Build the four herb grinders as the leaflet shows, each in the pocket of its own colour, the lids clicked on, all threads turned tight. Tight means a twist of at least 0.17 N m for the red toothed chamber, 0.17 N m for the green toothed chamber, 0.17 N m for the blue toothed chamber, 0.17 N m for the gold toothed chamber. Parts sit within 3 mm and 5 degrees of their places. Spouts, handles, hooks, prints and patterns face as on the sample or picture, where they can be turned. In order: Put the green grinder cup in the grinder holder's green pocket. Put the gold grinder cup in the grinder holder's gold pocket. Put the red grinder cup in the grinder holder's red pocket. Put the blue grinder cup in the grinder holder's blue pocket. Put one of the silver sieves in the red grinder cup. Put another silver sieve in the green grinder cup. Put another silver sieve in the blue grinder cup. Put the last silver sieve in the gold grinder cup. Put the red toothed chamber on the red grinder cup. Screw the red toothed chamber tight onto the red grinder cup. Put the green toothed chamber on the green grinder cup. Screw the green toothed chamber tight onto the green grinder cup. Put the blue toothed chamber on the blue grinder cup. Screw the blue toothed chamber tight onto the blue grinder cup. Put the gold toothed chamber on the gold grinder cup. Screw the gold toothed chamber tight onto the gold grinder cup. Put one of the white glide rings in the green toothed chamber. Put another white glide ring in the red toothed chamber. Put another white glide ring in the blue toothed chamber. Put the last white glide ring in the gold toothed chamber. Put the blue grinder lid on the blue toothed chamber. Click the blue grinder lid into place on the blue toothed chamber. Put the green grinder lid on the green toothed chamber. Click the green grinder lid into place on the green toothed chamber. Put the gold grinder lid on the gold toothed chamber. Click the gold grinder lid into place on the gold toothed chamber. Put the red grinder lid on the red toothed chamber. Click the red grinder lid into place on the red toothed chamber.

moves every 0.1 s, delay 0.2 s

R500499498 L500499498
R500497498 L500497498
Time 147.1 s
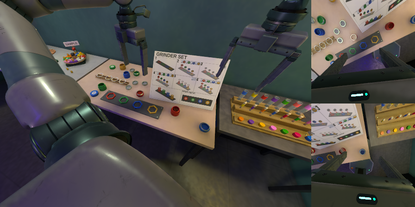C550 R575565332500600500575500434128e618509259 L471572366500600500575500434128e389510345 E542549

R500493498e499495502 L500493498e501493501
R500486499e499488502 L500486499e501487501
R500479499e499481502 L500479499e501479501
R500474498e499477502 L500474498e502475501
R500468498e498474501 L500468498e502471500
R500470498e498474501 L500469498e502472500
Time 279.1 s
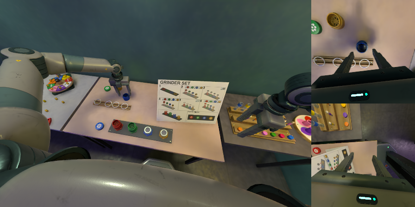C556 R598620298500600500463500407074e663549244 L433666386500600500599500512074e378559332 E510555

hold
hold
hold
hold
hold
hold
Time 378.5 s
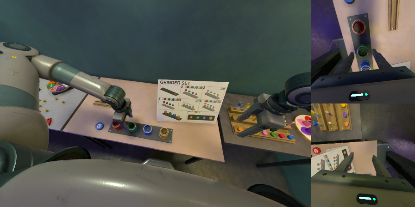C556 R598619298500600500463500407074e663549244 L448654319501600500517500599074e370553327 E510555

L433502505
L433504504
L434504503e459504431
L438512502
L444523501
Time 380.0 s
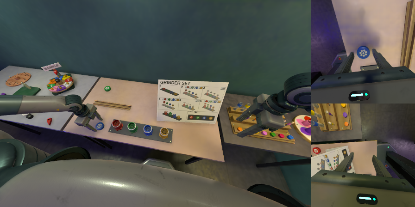C556 R598620298500600500463500407074e663550244 L395674322500600500517500599074e339558281 E510555

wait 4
L502499499
hold
hold
hold
L502506499
L504513499
L503516499
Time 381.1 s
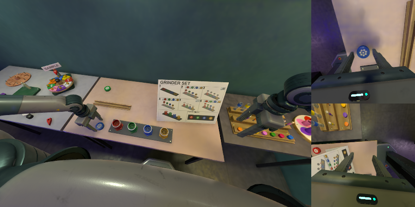C556 R598620298500600500463500407074e663550244 L396674322500600500517500599074e339558281 E510555

L502514499
hold
L500503499
hold
L500499499500501500460
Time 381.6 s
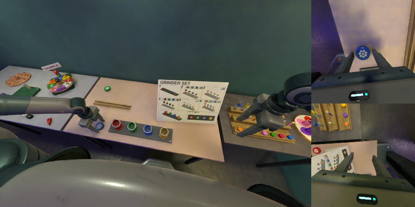C556 R598620298500600500463500407074e663550244 L397680321500600500517500599074e340560285 E510555

L500499499500501500460
L500499499500500500460
L500499499500500500490
L500498499500500500490
L500489499500500500490
L502479500
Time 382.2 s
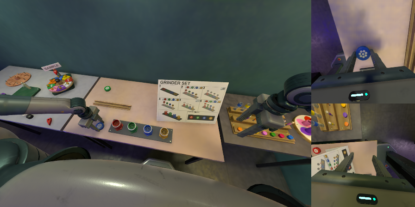C556 R598620298500600500463500407074e663550244 L396680322500600500518500598054e340560285 E510555

L511467500
L521459500
L531455500
L538455500
L546463499
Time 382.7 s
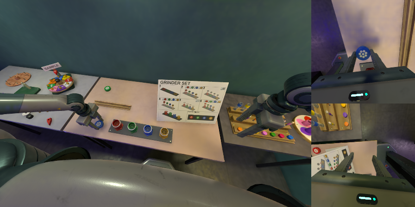C556 R598620298500600500463500407074e664550244 L401668322500600500517500598054e339557283 E510555

L551473499500500500500
L556485498
L559492497e535506559
L562496494e543509562
L562497493e548509561
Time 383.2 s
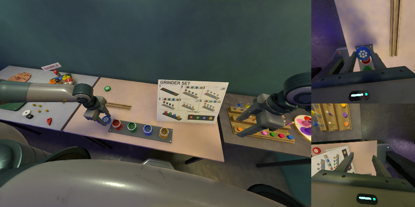C556 R598620298500600500463500407074e663550244 L423655322500600500517500599054e349558302 E510555

L562498491e554510559
L562500491
L562502489
L561503488
L560504487e567517540
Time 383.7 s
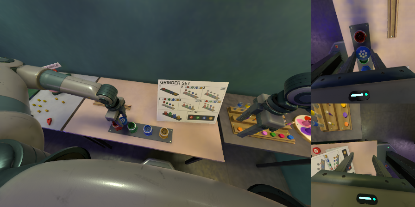C556 R598620298500600500463500407074e663549244 L450654319499600500517500598054e373563328 E510555

L558505486
L553506487
L545508487
L532509490
L520509493
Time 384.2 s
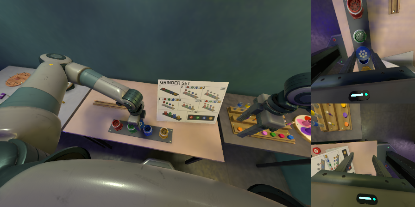C556 R598620298500600500463500407074e663549244 L478657314499600500517500598054e401572343 E510555

L509506497
hold
L499500499
hold
hold
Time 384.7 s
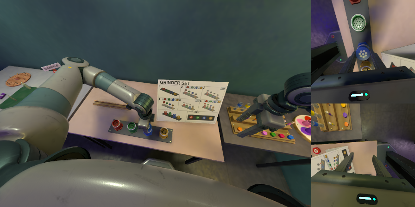C556 R598620298500600500463500407074e663549244 L484660312500600500517500599054e407575344 E510555

hold
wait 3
L498499500
hold
hold
L498500499
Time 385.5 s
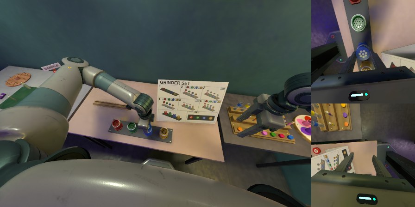C556 R598620298500600500463500407074e663549244 L483660312500600500517500598054e407575344 E510555

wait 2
L500503499
L500506498
L500509498
L500510499
L500508500
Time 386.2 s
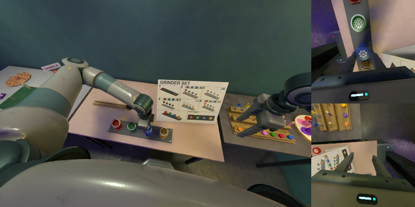C556 R598620298500600500463500407074e663549244 L483661312500600500517500598054e407577344 E510555

L499506500e501501500
L499503499
hold
hold
L499502499500500500511
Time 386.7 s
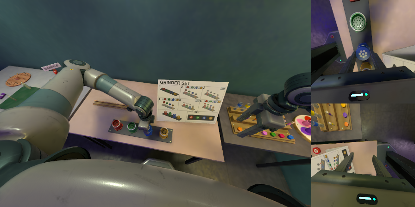C556 R598620298500600500463500407074e663549244 L484664312500600500517500598054e407577344 E510555

hold
hold
hold
L499498499
L499492499
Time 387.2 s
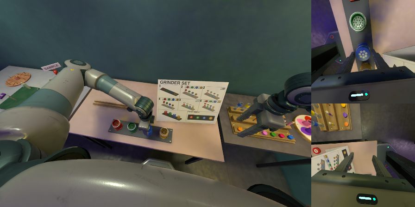C556 R598620298500600500463500407074e663549244 L484664312500600500517500598065e408578344 E510555

L499486499
L499485499
L498488499
L498492499
L499495499
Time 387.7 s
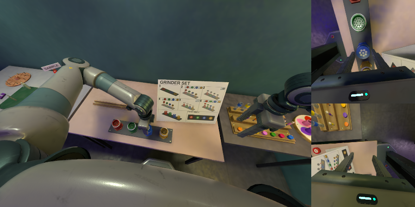C556 R598620298500600500463500407074e663549244 L484660312500600500517500598065e407575344 E510555

hold
hold
hold
L499499500500500500460
L499499500500500500460
L499499500500500500461
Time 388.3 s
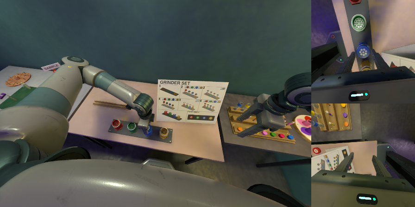C556 R598620298500600500463500407074e663549244 L484659312500600500517500598065e407574345 E510555

L499500499
hold
hold
L499502499
L499506499
L499510499
